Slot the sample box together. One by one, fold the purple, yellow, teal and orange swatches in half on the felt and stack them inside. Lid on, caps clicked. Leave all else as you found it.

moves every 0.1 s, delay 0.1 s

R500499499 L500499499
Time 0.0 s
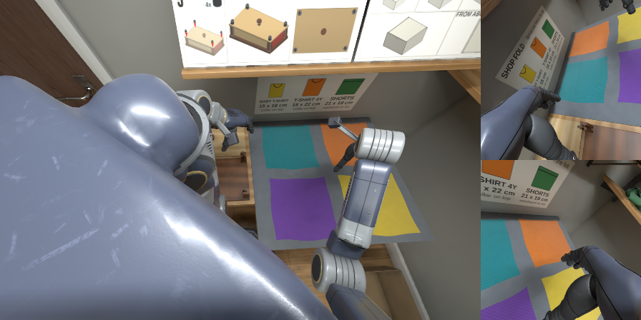C561 R588629318500600500575500566096t515488623i521606624m504606625r487607622l472604602e554622238 L497622333500600500424500434096t515512623i521394624m504394625r487393622l472396602e478633276 E549561

E501490
E505465
L499500498 E510432
E515401
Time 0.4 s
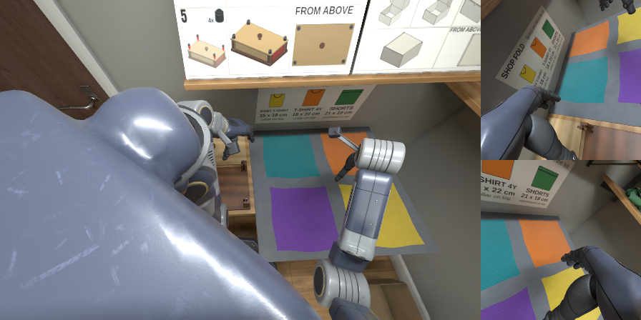C557 R589630316500600500576500565096t515488623i521606624m504606625r487607622l472604602e554624236 L498624332500600500424500435096t515512623i521394624m504394625r487393622l472396602e479635276 E550557

E517384
E517384
E514402
E510436
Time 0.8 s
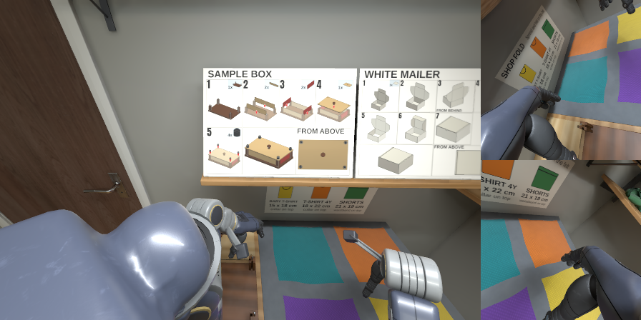C529 R595640306500600500581500559096t515488623i521606624m504606625r487607622l472604602e554634229 L505634328500600500419500441096t515512623i521394624m504394625r487393622l472396602e481645273 E554529

hold
hold
hold
hold
